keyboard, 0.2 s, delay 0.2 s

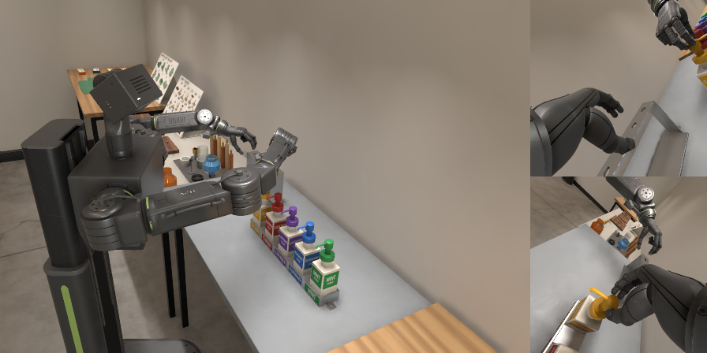R 23 628 1201, 0 100 0, -38 0 93, 24, tips 12 20 105, 20 56 106, 5 56 106, -8 34 52, -18 34 47. L -46 627 1460, 52 85 -12, -83 53 18, 45, tips 12 -11 105, 20 -68 106, 5 -68 106, -8 -34 55, -18 -34 49. Base. Camera 829, 2 45 89, 100 -4 0

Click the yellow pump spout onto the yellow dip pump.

R> a1 r21 s38 i2 e4 z33 thumb 0 -9 0 index 0 9 0 middle 0 9 0 little 0 -1 1 L> s1
